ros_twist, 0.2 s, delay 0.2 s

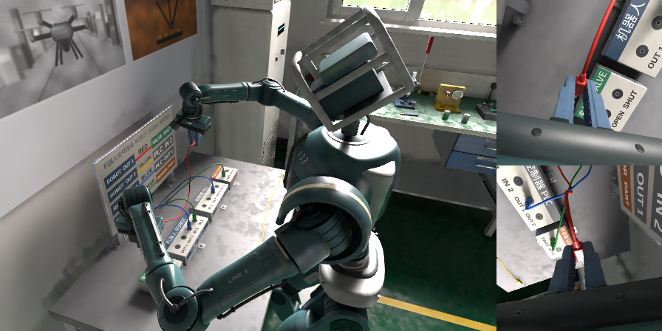R 539 -221 1043, 9 -23 -97, 99 -8 11, 12. L 524 173 911, 16 -17 -97, -97 -19 -13, 12. Base. Camera 74 714 1624, 22 -81 -55, -95 -29 5

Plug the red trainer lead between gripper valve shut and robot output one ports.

right_twist: {linear: {x: -0.016, y: 0.234, z: 0.001}, angular: {x: 0.28, y: -0.11, z: -0.07}}
right_gripper: {position: 0.000}
left_twist: {linear: {x: -0.021, y: 0.002, z: 0.019}, angular: {x: -0.39, y: -0.09, z: 0.12}}
left_gripper: {position: 0.000}
cmd_vel: {linear: {x: 0.000, y: 0.000}, angular: {z: 0.00}}
